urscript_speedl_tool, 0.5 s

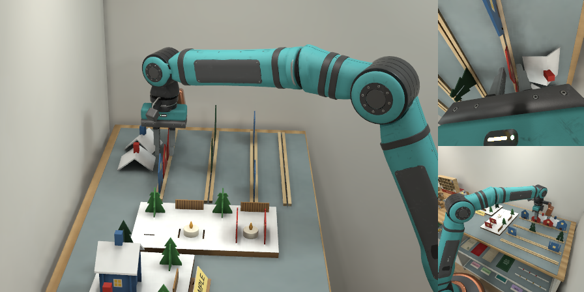R -124 821 1670, -1 100 0, -100 -1 4, 24. Base. Camera 893, 1 44 90, 100 -2 0

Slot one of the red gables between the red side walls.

speedl(in_tool([0.000, 0.000, 0.001, 0.00, 0.00, 0.00]), a=5)
rq_move(255)
set_base([0.000, 0.000, 0.000])
